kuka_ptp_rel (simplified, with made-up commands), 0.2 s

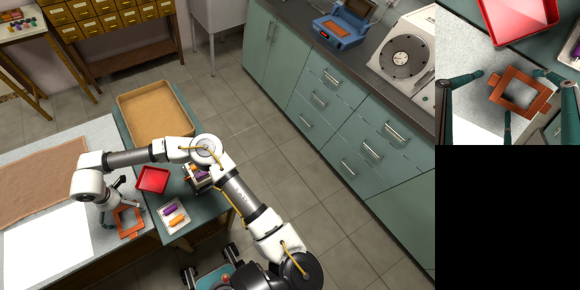R joints 106 -5 -97 70 -79 86 72, 502 216 15, 0 0 -100, -100 -5 0, 130, tips 0 -69 199, 63 37 200, -62 37 200. Torso joints 247. Camera 155 -31 894, 45 -22 -87, -44 -90 0

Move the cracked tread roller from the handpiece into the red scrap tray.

PTP_REL {A1 0.10, A2 0.00, A3 0.07, A4 0.09, A5 0.06, A6 0.08, A7 0.10}
GRIP(129.1)
SET_index({index_x -2.8, index_y -2.5, index_z 0.1})
SET_middle({middle_x 2.5, middle_y -1.7, middle_z 0.1})
